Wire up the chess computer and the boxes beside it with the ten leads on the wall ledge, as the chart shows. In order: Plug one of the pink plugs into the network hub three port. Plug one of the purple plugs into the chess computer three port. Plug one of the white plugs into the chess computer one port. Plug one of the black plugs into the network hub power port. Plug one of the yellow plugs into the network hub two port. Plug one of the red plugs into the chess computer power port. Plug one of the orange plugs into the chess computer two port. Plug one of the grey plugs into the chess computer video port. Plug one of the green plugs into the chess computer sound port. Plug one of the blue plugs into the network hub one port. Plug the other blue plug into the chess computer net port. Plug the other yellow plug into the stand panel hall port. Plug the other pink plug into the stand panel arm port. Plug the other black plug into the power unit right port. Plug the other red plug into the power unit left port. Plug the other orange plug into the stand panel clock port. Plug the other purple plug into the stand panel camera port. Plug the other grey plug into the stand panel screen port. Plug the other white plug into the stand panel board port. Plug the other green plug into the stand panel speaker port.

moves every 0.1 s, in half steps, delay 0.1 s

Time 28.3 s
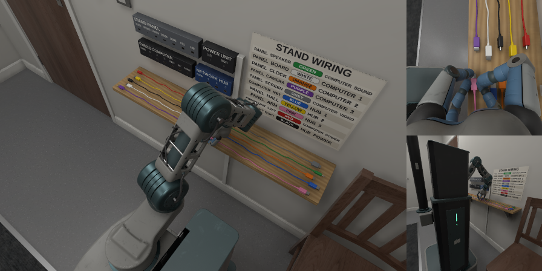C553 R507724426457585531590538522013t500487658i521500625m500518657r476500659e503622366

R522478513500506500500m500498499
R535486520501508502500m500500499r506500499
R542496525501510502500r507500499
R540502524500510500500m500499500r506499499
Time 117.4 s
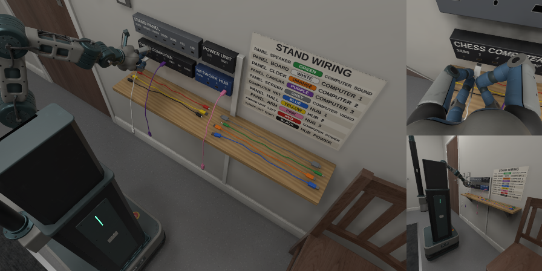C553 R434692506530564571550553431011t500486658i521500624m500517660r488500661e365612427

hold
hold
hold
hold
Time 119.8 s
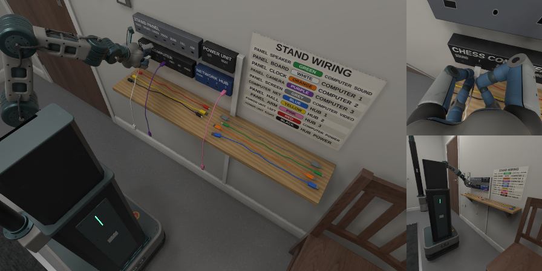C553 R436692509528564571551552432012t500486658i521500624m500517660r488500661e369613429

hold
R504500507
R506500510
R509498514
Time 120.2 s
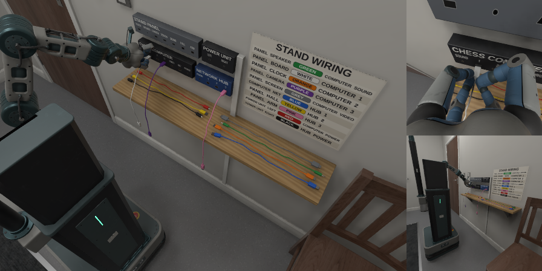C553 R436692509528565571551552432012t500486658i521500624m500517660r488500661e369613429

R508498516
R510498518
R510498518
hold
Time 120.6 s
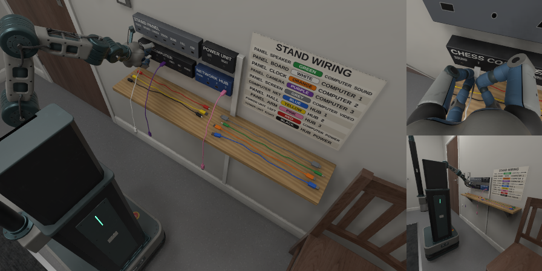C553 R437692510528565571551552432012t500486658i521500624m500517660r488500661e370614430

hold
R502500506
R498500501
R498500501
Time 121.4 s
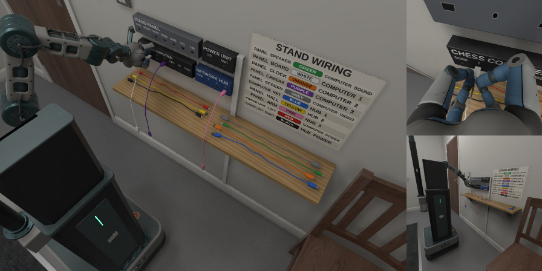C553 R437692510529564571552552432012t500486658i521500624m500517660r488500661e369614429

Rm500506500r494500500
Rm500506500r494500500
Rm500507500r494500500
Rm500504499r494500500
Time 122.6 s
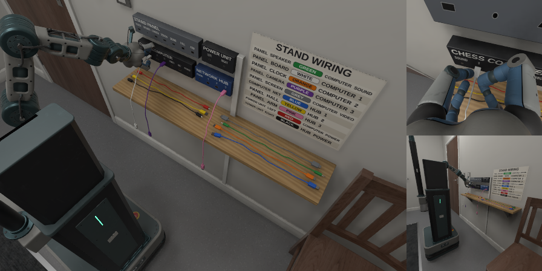C553 R437692510528564571552552432021t500487658i521500624m500526658r471500660e370614429

Rr502500498
hold
hold
hold
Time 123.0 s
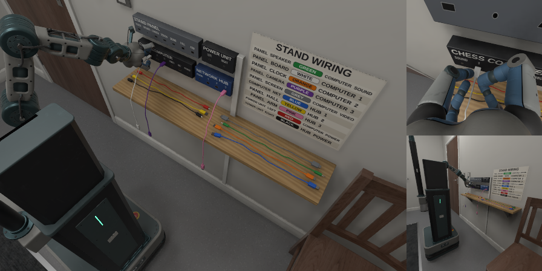C553 R437692510528564571552552432021t500487658i521500624m500526658r474500658e370614429

hold
hold
hold
hold
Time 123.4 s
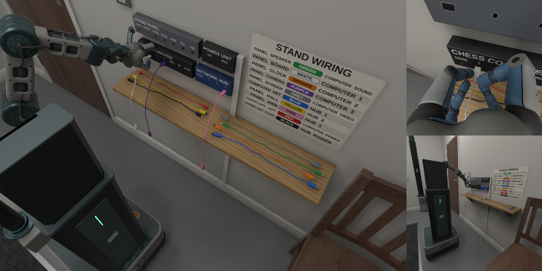C553 R437692510528564571552552432021t500487658i521500624m500526658r474500658e370614429

hold
hold
hold
hold
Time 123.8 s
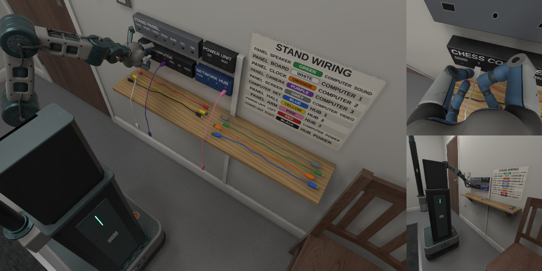C553 R437692510528564571552552432021t500487658i521500624m500526658r474500658e370614429

hold
hold
hold
hold
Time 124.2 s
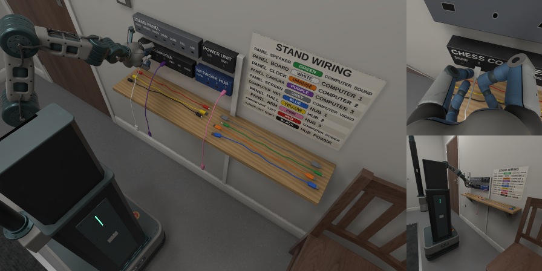C553 R437692510528564571552552432021t500487658i521500624m500526658r474500658e370614429

hold
hold
hold
hold
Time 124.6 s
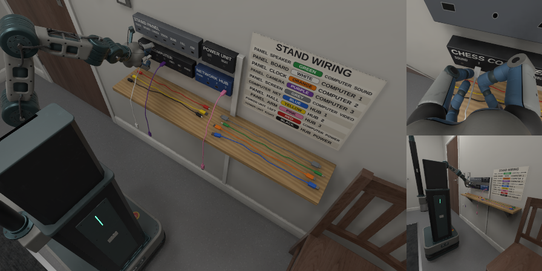C553 R437692510528564571552552432021t500487658i521500624m500526658r474500658e370614429

hold
hold
hold
hold
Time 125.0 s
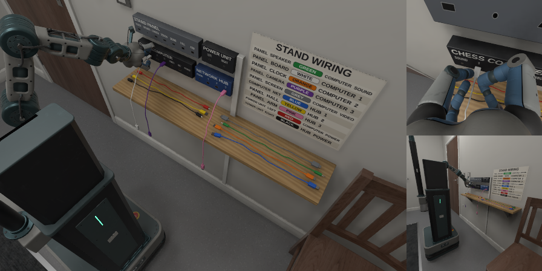C553 R437692510528564571552552432021t500487658i521500624m500526658r474500658e370614429

hold
hold
hold
R497496497
R492492491
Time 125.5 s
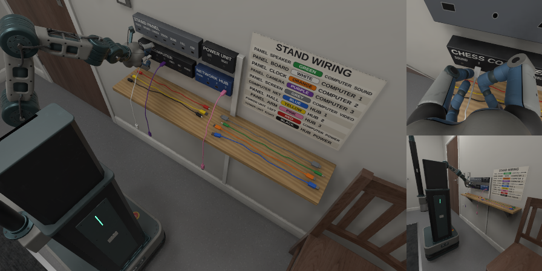C553 R437692510528564571552552432021t500487658i521500624m500526658r474500658e369613429

R484484477
R478476464
R479472453500508500500
R488474445498518501500
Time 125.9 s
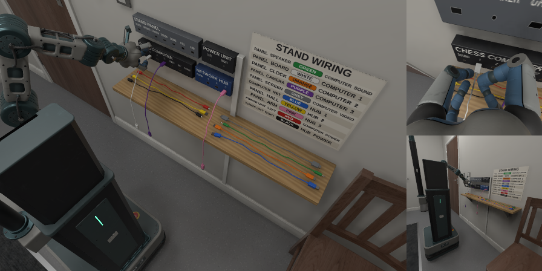C553 R433688504529564571551553432021t500487658i521500624m500526658r474500658e362611424

R505482444498530501500
R525490445498542501500
R543498451500552503500
R551502455500556503500
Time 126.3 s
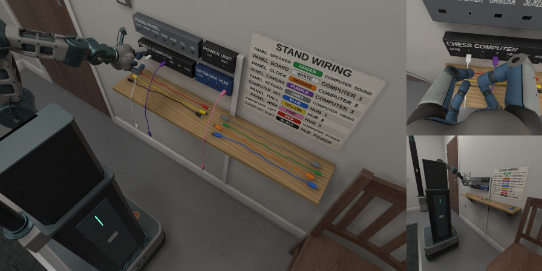C553 R436685492545564562532553421021t500487658i521500624m500526658r474500658e352609421

R557504455498558501500
R557502455498558501500
R558502454498560501500
R559504456498560501500
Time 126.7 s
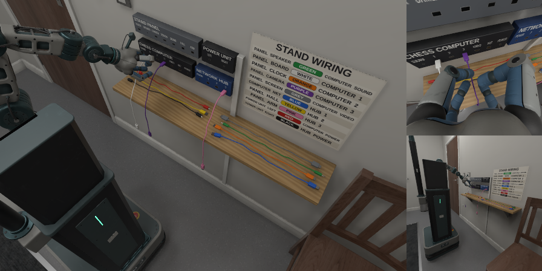C553 R447685483563566542501553415021t500487658i521500624m500526658r474500658e352609422

R558506457498558501500
R559510456498558501500
R559522458498554501500
R560536466501550502500
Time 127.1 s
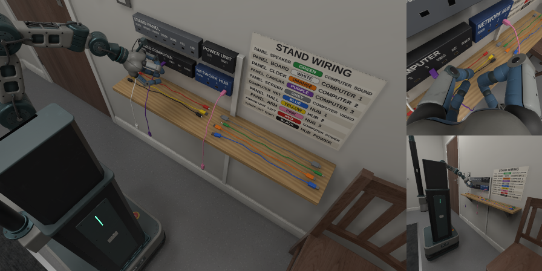C553 R461687471574567508461552424021t500487658i521500624m500526658r474500658e361613433

R561552473500546503500
R562566477500542503500
R561576480500540503500
R559576480501536504500
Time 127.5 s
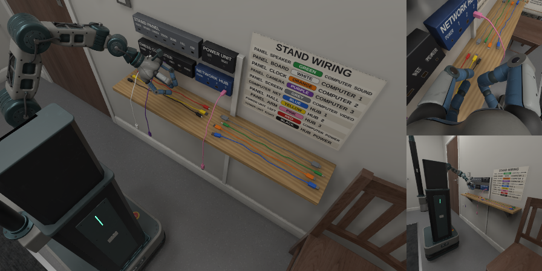C553 R472697465571569487439551439021t500487658i521500624m500526658r474500658e373620442

R553570482501532504500
R545560486501528504500
R531542490501520502500
R520526493500512500500e522536513
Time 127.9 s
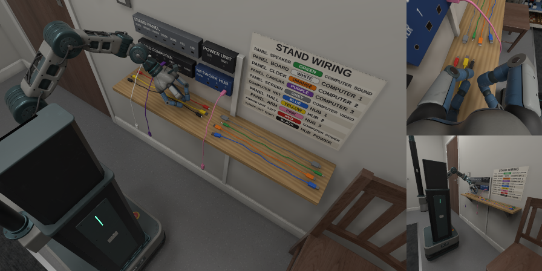C553 R484714460563572470423549458021t500487658i521500624m500526658r474500658e392634453

R509512498
hold
hold
hold
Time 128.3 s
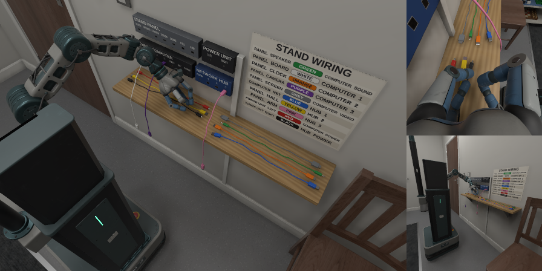C553 R486716460562572467422549461021t500487658i521500624m500526658r474500658e393637454

hold
R512500493503500503500
R526502484504498505500
R542506473505498509500
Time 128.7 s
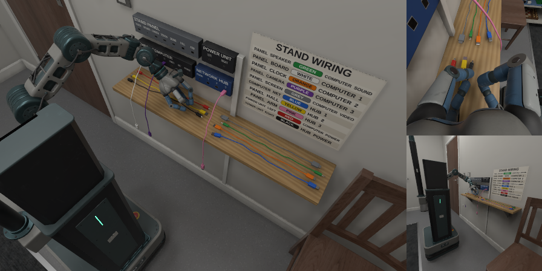C553 R488716459561573468422549461021t500487658i521500624m500526658r474500658e395637452

R551508470505496512500
R558510467506496513500
R558510467507496512500
R546506474506498510500
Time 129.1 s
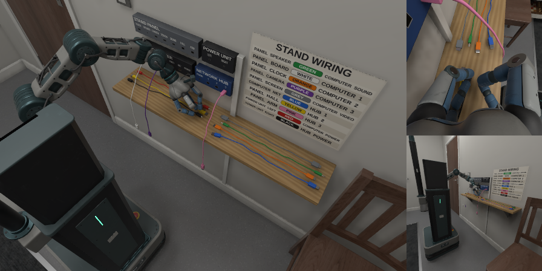C553 R499718452555579472419543461021t500487658i521500624m500526658r474500658e405638447

R531506482504498507500
R518516490504498505500
R509526495503500503500
R503528497
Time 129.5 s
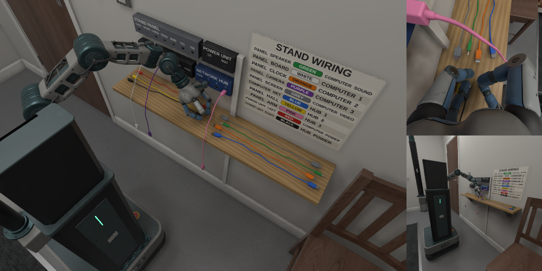C553 R505721449551582475417540462021t500487658i521500624m500526658r474500658e411640445

R500520500501500502500
R496508498
R491504495
R485502492
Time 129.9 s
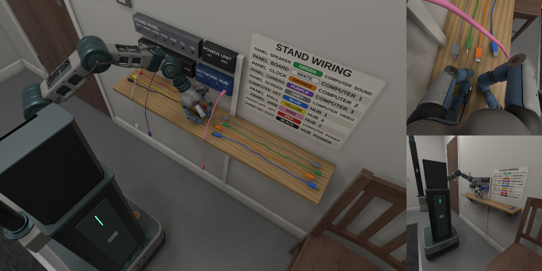C553 R505725448550583476416539462021t500487658i521500624m500526658r474500657e411640445

R484500487500504500500
R486500483500506500500
R488500486
R497500500500502500500r499500501
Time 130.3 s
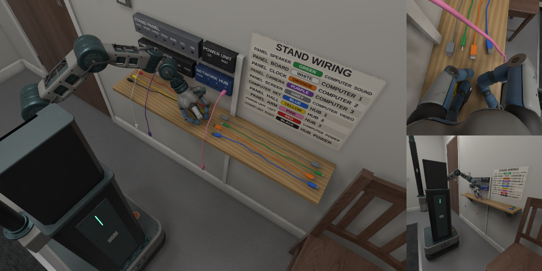C553 R501725446550583475415540464021t500487658i521500624m500526658r474500657e409639444

R504500515r499500500
R500500521
R488500523
R481498521
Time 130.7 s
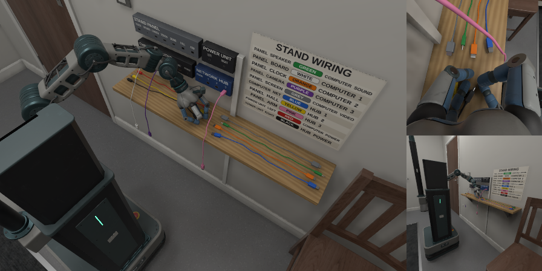C553 R501725448549583474415540465021t500487658i521500624m500526658r474500657e409640446

R480500517
R481500505500502500500
R484500493500504500500r501500500
R483500486499506498500
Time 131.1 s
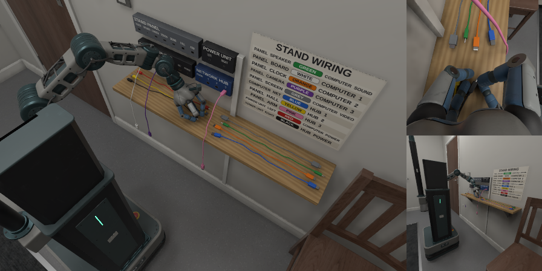C553 R497725451549583474415540465021t500487658i521500624m500526658r473500657e406639447

R484498484497506497500
R489486496498502494500
R494476502495500491500
R494476508494500490500
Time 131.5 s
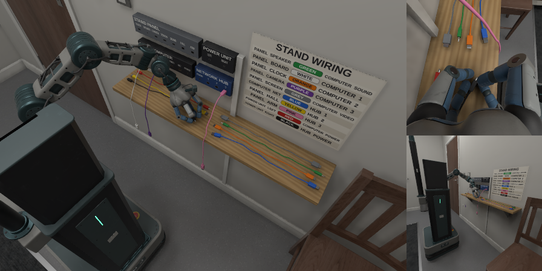C553 R494723449551581471415542467021t500487658i521500624m500526658r474500657e402637447

R491482518494498490500
R489484530491496486500
R485486544489494481500
R483492558489492478500
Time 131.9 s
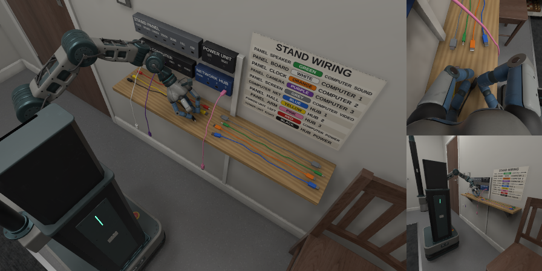C553 R493719452558575469419547464021t500487658i521500624m500526658r474500657e399638450

R483500561489492478500
R487502550492494484500
R491502536494496490500
R497500515
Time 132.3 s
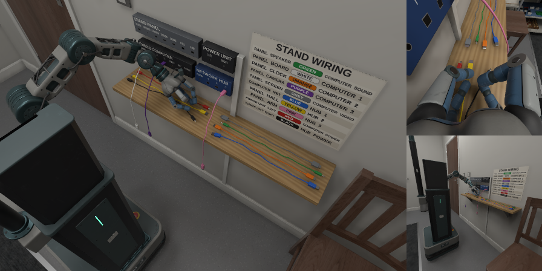C553 R490718465570563467429555455021t500487658i521500624m500526658r474500657e393643459

R499502506499500498500
hold
hold
hold
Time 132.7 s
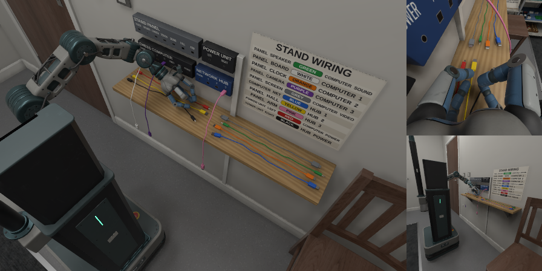C553 R490718466571562466430556455021t500487658i521500624m500526658r474500657e393644460

R509500495501498502500
R521502491503496503500
R537504482504494507500
R549506477505492512500
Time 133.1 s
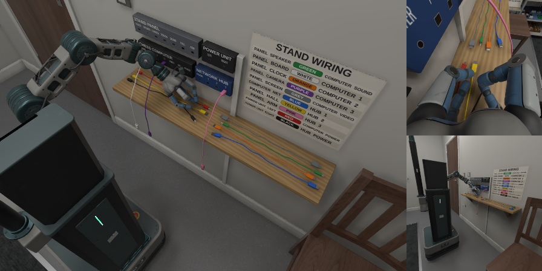C553 R493719465571563468430555454021t500487658i521500624m500526658r474500657e394644459

R553508476506492513500
R546512480505492512500
R529518488
R516520494503496503500
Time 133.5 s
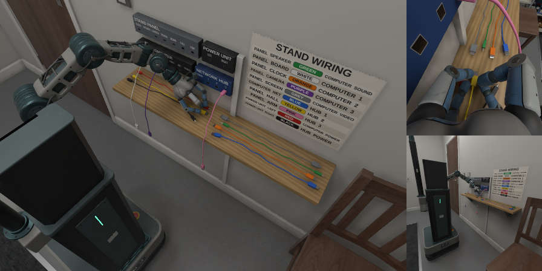C553 R503722460566570474428550452021t500487658i521500624m500526658r474500657e404643453

R509520498
R503516497
R500510500
R500506500
